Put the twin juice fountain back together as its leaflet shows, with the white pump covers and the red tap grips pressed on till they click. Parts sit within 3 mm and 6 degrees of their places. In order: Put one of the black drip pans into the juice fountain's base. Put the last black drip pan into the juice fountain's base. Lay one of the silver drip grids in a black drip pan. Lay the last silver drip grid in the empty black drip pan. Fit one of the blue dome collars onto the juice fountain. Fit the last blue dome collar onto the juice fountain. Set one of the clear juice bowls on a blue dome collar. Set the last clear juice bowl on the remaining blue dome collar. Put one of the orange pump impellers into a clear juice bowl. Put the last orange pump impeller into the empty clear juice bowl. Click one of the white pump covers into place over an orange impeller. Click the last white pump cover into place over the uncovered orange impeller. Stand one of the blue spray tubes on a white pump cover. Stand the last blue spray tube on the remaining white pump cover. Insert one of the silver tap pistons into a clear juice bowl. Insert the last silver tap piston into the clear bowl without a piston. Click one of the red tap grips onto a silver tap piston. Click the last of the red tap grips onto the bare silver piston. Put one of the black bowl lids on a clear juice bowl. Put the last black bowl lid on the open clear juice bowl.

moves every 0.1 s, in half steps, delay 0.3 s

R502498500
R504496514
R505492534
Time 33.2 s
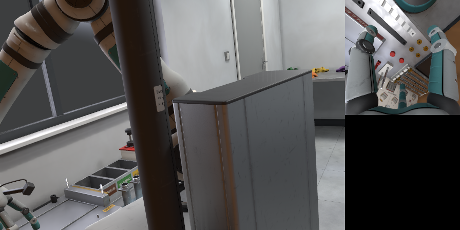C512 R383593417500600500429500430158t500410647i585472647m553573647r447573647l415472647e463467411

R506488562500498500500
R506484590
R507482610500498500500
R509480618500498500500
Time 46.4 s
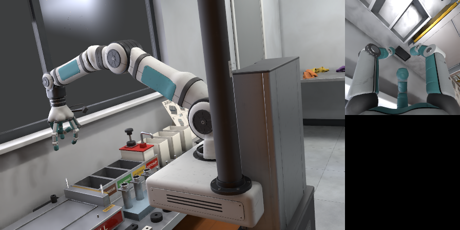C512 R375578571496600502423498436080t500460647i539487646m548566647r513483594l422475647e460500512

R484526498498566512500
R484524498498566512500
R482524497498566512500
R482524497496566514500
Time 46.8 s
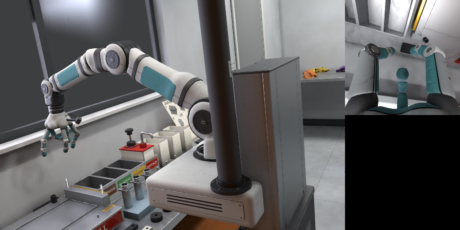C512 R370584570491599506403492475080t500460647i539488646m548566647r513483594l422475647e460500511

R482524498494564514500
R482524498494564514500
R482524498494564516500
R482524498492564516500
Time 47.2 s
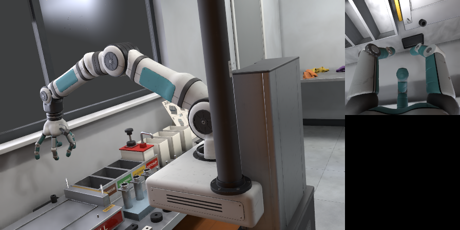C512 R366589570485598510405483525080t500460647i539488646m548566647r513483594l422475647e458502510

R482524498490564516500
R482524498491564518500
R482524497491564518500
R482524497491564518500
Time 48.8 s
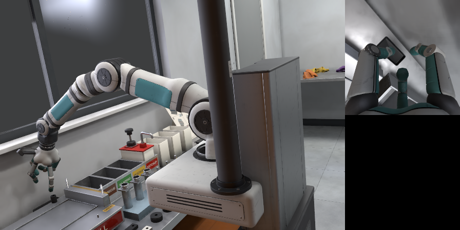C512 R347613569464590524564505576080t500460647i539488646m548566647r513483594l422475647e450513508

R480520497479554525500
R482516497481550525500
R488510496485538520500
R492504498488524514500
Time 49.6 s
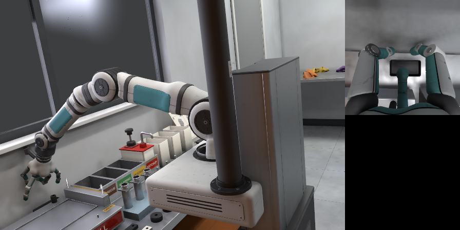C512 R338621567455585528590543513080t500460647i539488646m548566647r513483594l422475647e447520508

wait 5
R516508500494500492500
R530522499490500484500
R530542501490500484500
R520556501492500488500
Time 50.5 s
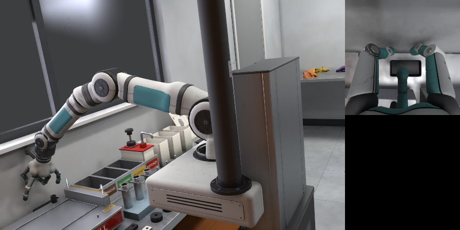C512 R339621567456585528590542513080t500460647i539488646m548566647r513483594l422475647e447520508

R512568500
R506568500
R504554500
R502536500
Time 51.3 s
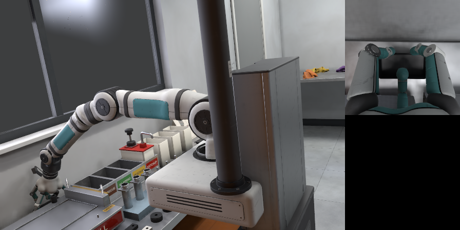C512 R344643567466591522594533510080t500460647i539488646m548566647r513483594l422475647e445536511

Rm495494500l513504502
Rm491488502l513504502
Rl512504500
Rl511504500
Rl512505500
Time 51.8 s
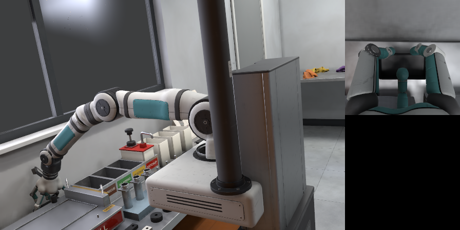C512 R344643567466591522594533510080t500460647i539488646m548566647r513483594l428476647e444536511

Rl515508500
Rl518510500
Rm493494501l516509500
Rm491492502l513508500
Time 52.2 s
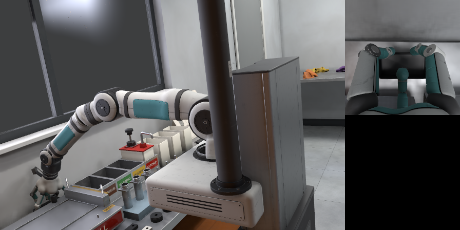C512 R344643567466591522594533510075t500460647i539488646m545560648r513483594l435478648e444536511

hold
hold
R504476500
R504450498500498500500
R506420494502494500500
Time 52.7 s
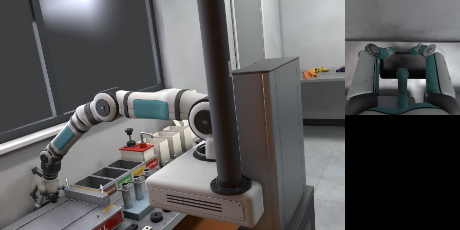C512 R344643567465591522594533510078t500460647i539488646m548562647r513483594l439480648e444536511

R512406486506486496500
R519400465512468492500
R528406445518452488500
R536414435522444485500
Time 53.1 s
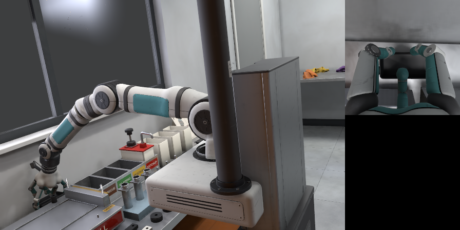C512 R344634567465591522594533512078t500460647i539488646m547562647r513483594l439480648e446528510

R540424431522440485500
R542442423522440483500
R546458417522440483500
R547474409522438483500
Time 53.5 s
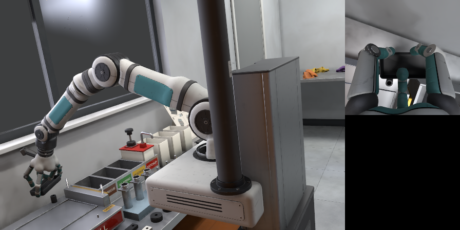C512 R350613556465591522587522545078t500460647i539488646m547562647r513483594l439480648e452506503

R551484405522438485500
R553492402524440485500
R553498400524440485500
R553504398522440483500
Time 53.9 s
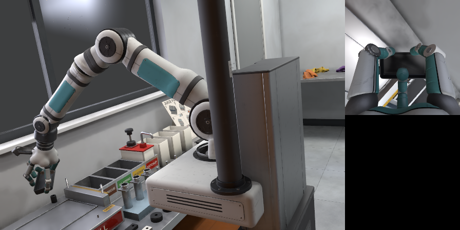C512 R359604538465591522558503581078t500460647i539488646m547562647r513483594l439480648e460489493

R553508398522440483500
R555510396522440485500
R555510396522440485500
R555508396522440483500
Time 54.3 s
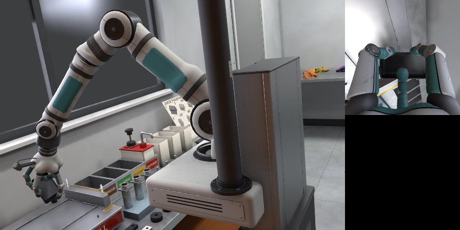C512 R370604516465591522515482597078t500460647i539488646m547562647r513483594l439480648e467479483

R555510396522442483500
R555510396522442485500
R555510396522440485500
R557510398522440485500
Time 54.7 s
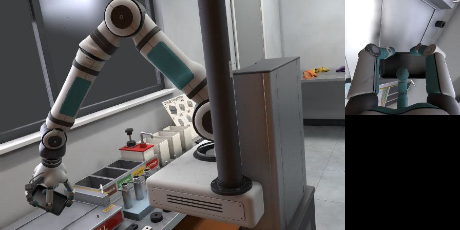C512 R382606493465591522468466589078t500460647i539488646m547562647r513483594l439480648e473474473

R557510398522440485500
R555510396522440483500
R553510396522440483500
R553510402520444485500
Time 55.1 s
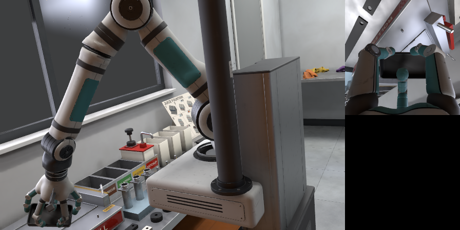C512 R393609471465591523430459558078t500460647i539488646m547562647r513483594l439480648e478471464

R548508411518448488500
R538506433514460490500
R527504457508474494500
R513502480504488496500
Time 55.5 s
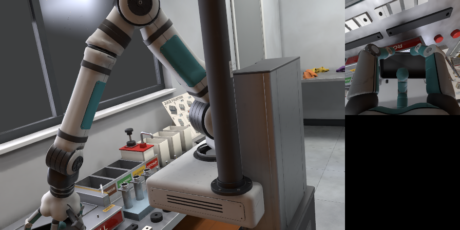C512 R405611448466591523409462514078t500460647i539488646m547562647r513483594l439480648e481470454

hold
hold
R500498502498500500500
hold
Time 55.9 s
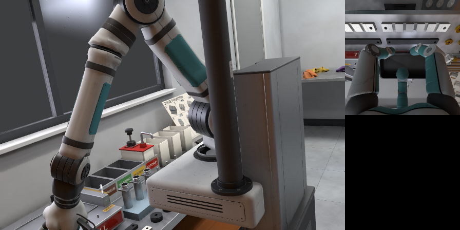C512 R411612437466591523406467491078t500460647i539488646m547562647r513483594l439480648e483470449

hold
hold
hold
hold
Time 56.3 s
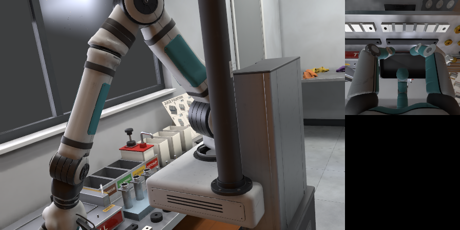C512 R410612437466591522406467491078t500460647i539488646m547562647r513483594l439480648e483470449

R502498502
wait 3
B500497500
B500491500
B500485500
B500479500
B500472500
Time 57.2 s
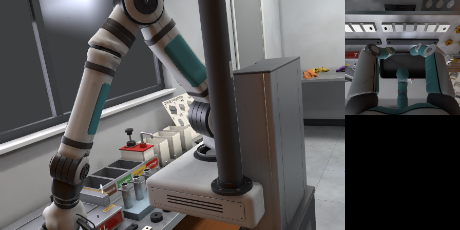C512 R411612438466591522406467491078t500460647i539488646m547562647r513483594l439480648e483470450

B500466500
B500462500
B500457500
B500451500
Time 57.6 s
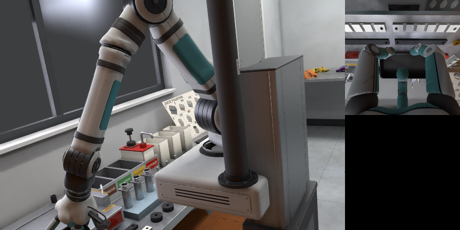C512 R417612447466591522406467491078t500460647i539488646m547562647r513483594l439480648e488470457

B500447500
B500443500
B500439500
B500435500
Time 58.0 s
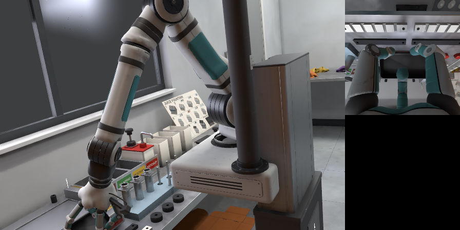C512 R428612463466591522406467491078t500460647i539488646m547562647r513483594l439480648e498470473

B500433500
B500431500
B499429500
B499428500
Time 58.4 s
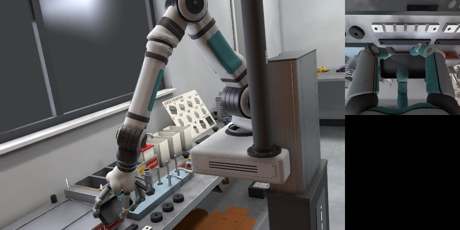C512 R443612486466591522406467491078t500460647i539488646m547562647r513483594l439480648e513470495

B500427500
B500427500
R500498502 B500427500
B500428500
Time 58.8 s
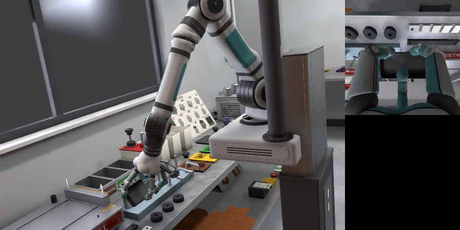C512 R460612512466591522406467491078t500460647i539488646m547562647r513483594l439480648e530470520

B500430500
B500432500
B500434500
B500437500
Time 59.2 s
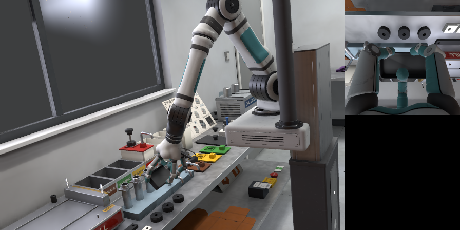C512 R477612538466591522406467491078t500460647i539488646m547562647r513483594l439480648e548470547

B500441500
B500445500
B500449500
B500454500
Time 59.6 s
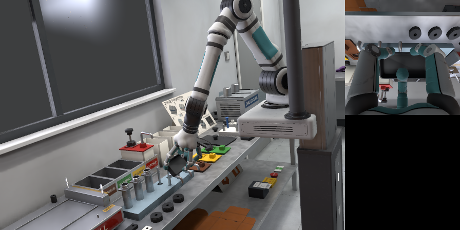C512 R493612562466591522406467491078t500460647i539488646m547562647r513483594l439480648e564470571

B500459500
B500464500
B499470500
B499476500
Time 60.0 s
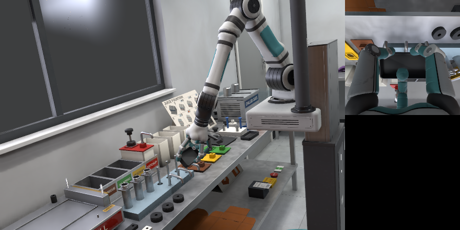C512 R505612580466591522406467491078t500460647i539488646m547562647r513483594l439480648e576470590

B500482500
B500488500
B500494500
B500497500
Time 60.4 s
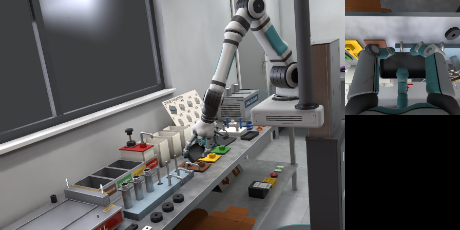C512 R513612591466591522406467491078t500460647i539488646m547562647r513483594l439480648e585470602

B500494500
B500488500
B500481500
B500474500
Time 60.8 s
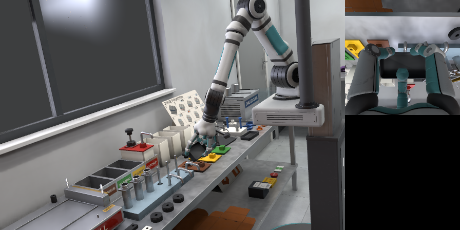C512 R513612592466591522406467491078t500460647i539488646m547562647r513483594l439480648e586470604

B500468500
B500464499
B500459499
B500454500
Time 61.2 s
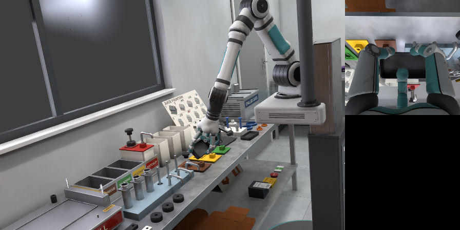C512 R520612602466591522406467491078t500460647i539488646m547562647r513483594l439480648e592470614

B500449500
B500444499
B500440499
B500437499
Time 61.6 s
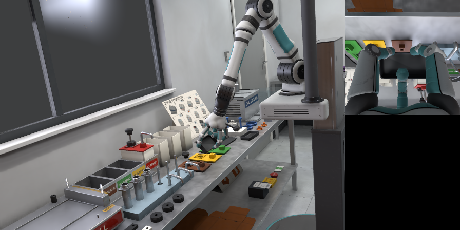C512 R529612616466591522406467491078t500460647i539488646m547562647r513483594l439480648e600470625

B500434499
B500432500
B500430500
B500429499
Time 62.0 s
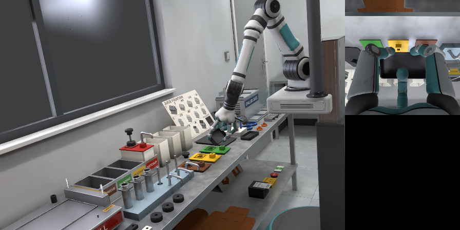C512 R544612638466591522406467492078t500460647i539488646m547562647r513483594l439480648e614470647

B499427499
B499427499
B500427499
B500428499
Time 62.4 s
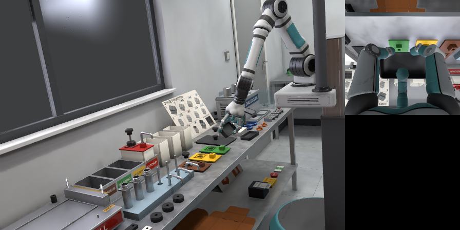C512 R563612667466591522406467492078t500460647i539488646m547562647r513483594l439480648e636470679

B500428500
B500430500
B500433499
B500435499
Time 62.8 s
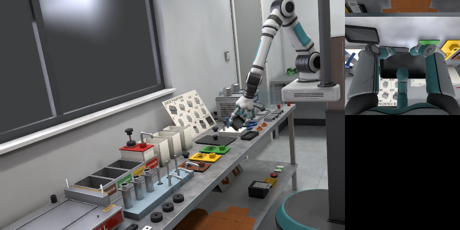C512 R579612691466591522406467492078t500460647i539488646m547562647r513483594l439480648e649470699

B500438499
B500442499
B500446500
B500450500
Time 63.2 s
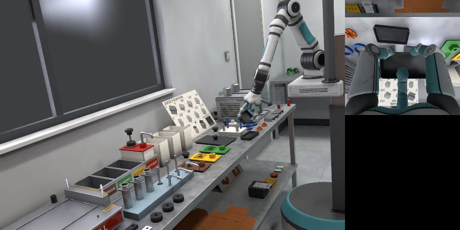C512 R595612715466591522406467492078t500460647i539488646m547562647r513483594l439480648e666470723

B499455499
B499460499
B500465500
B500471500
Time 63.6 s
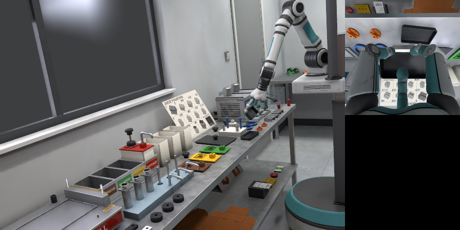C512 R608612735466591522406467492078t500460647i539488646m547562647r513483594l439480648e679470743

B500477500
B500483500
B500489500
hold
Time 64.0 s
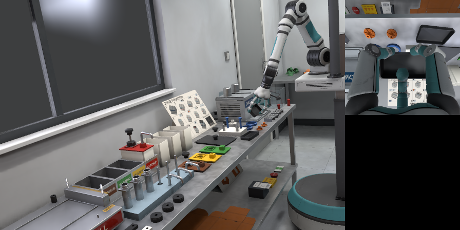C512 R616612747466591522406467492078t500460647i539488646m547562647r513483594l439480648e688470756

hold
hold
hold
hold
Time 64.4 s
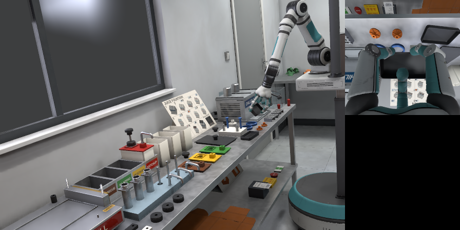C512 R619612750466591522406467492078t500460647i539488646m547562647r513483594l439480648e691470761

R498500494504490498500
R490504484508478494500
R481506473514464492500
R477508465518452490500
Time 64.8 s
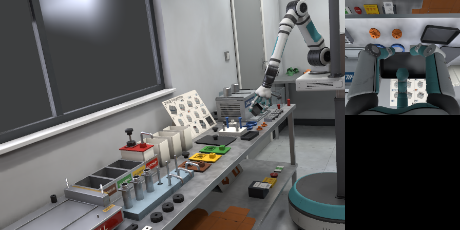C512 R618612749466591522406467491078t500460647i539488646m547562647r513483594l439480648e691470761

R475510461520444487500
R473510461522442485500
R471510459522440485500
R471512459522440485500
